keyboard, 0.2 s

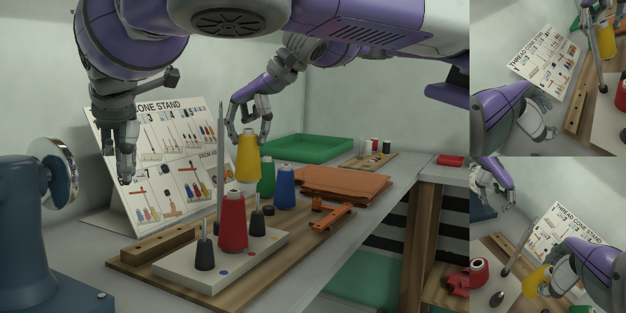R 30 149 857, -1 100 1, -92 -1 38, 35, tips 15 21 124, 24 71 126, 6 71 125, -10 42 56. L -178 179 684, 0 100 0, 26 0 -96, 35, tips 15 -22 124, 24 -72 125, 6 -72 125, -10 -40 66. Base. Camera 360, 0 21 98, 100 -1 0

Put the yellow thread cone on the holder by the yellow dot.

R> d10 r7 s34 e7 x15
